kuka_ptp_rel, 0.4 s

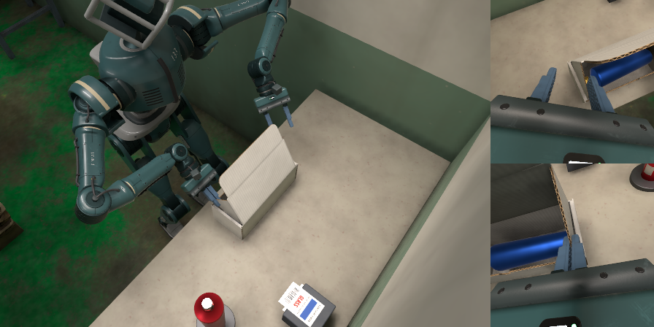R joints 83 44 -111 133 -164 83 105, 453 -146 932, 79 -1 -62, -3 -100 -1, 2. L joints 112 60 -116 131 -128 52 51, 476 169 1031, 67 -25 -70, -52 -83 -21, 52. Torso joints 406. Base. Camera 908 -522 2077, -35 40 -84, 78 63 -2

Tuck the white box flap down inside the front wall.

R: PTP_REL {A1 -0.06, A2 0.02, A3 -0.08, A4 -0.03, A5 -0.13, A6 -0.06, A7 0.06}
R: GRIP(0.0)
L: PTP_REL {A1 8.33, A2 -1.51, A3 0.47, A4 -16.54, A5 38.58, A6 -2.14, A7 -54.45}
L: GRIP(73.0)
